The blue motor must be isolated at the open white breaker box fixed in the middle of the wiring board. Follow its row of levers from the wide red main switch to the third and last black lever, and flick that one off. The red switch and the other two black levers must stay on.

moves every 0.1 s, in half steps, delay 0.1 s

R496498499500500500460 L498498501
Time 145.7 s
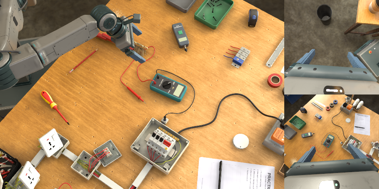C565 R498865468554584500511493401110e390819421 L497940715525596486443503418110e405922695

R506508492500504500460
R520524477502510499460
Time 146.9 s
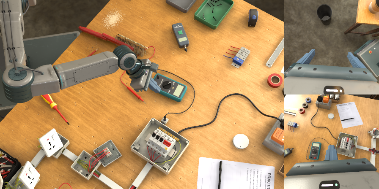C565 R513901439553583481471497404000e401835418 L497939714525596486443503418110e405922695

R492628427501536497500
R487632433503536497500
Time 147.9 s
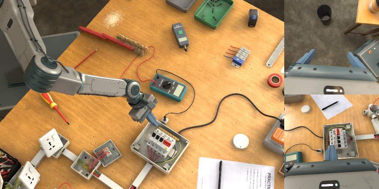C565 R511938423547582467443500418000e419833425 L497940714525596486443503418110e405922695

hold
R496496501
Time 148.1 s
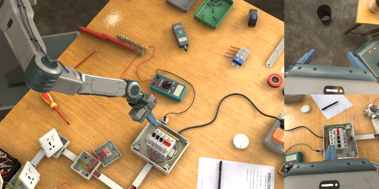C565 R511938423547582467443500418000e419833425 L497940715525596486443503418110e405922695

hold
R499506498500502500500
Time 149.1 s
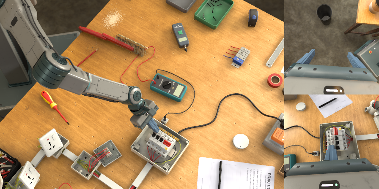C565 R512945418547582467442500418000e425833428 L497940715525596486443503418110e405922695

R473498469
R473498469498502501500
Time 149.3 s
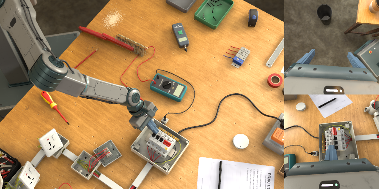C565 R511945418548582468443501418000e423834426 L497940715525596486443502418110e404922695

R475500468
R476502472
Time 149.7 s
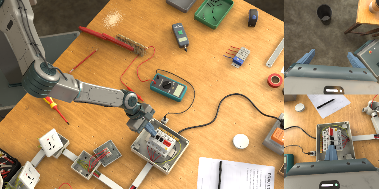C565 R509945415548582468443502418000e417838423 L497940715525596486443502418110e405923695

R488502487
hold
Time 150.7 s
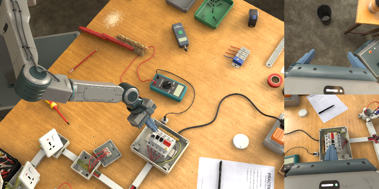C565 R511932416547582467442500419006e411838420 L497939714525596486443503418110e405922695

R513394534500500500540
R505416523500500500540 L499496496
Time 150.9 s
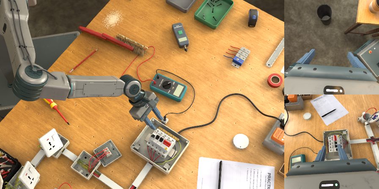C565 R513923419547582466442500419049e409837420 L497940715525596486443502418110e405922695

R500442515500500500540
R498468507500500500532
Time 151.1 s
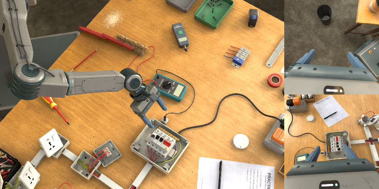C565 R513917421547582466442500419088e407835420 L497940715525596486443503418110e405922695

L498498501
hold
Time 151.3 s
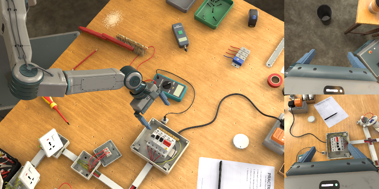C565 R513915422547582467442500419110e407834420 L497939714525596486443503418110e405922695

hold
hold
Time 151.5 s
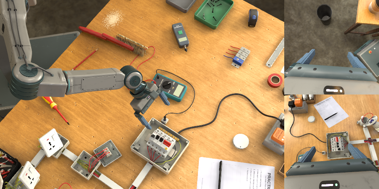C565 R514914422547582467442500419110e407834420 L497940715525596486443503418110e405922695

R496496501 L498498501
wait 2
R494494502
hold
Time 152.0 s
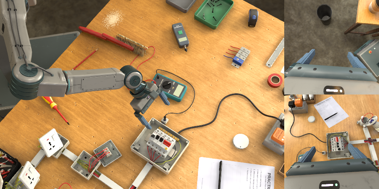C565 R514914422547582467442500419110e407834420 L497940714525596486443503418110e405922695

hold
hold
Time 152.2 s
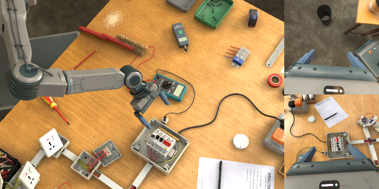C565 R513914422547582467442500419110e406835419 L497940714525596486443503418110e405922695

hold
hold
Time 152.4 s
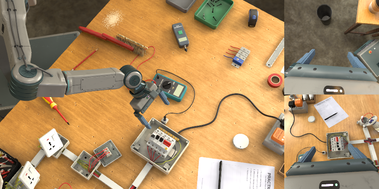C565 R513914422547582467442500419110e406835419 L497940714525596486443503418110e405922695

hold
hold
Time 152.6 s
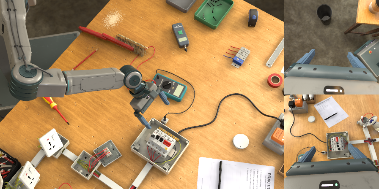C565 R513914422547582467442500419110e406835419 L497940714525596486443503418110e405922695

hold
hold
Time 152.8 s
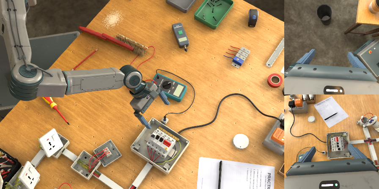C565 R513914422547582467442500419110e406835419 L497940714525596486443503418110e405922695

hold
hold
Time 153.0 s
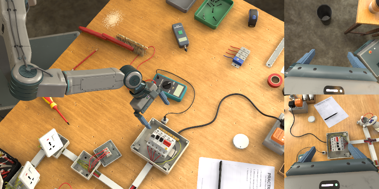C565 R513914422547582467442500419110e406835419 L497940714525596486443503418110e405922695

done
